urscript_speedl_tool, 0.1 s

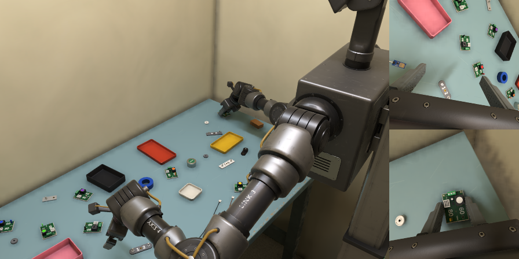R 158 934 1631, -36 82 45, 78 0 62, 44. L -231 826 755, -38 83 41, 23 -34 91, 110. Base. Camera 954, 0 54 84, 100 -1 0

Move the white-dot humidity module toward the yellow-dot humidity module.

speedl(in_tool([0.048, -0.002, -0.072, 0.00, 0.00, 0.00]), a=5) # right
rq_move(176) # right
speedl(in_tool([0.000, 0.000, 0.000, 0.00, 0.00, 0.00]), a=5) # left
rq_move(0) # left
set_base([0.000, 0.000, 0.00])
